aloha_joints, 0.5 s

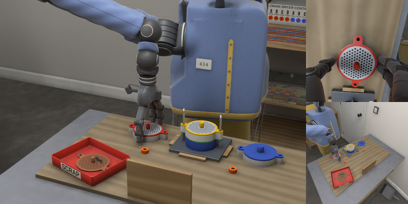R joints 134 45 -121 141 -69 19 15, 505 -218 42, 1 0 -100, -97 24 -1, 122, tips 0 -73 177, 15 71 179, -15 71 178. Torso joints 449. Base. Camera 2094 104 874, -90 -17 -41, -18 98 -1
[2.334, 0.794, -2.105, 2.461, -1.203, 0.340, 0.260, 0.80, 0.000, -0.073, 0.177, 0.015, 0.071, 0.179, -0.015, 0.071, 0.178, 0.449, 0.000, 0.000, 0.000]

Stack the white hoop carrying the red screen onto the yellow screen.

[2.333, 0.794, -2.105, 2.461, -1.203, 0.339, 0.260, 0.71, 0.000, -0.067, 0.177, 0.015, 0.065, 0.178, -0.015, 0.062, 0.178, 0.449, 0.000, 0.000, 0.000]
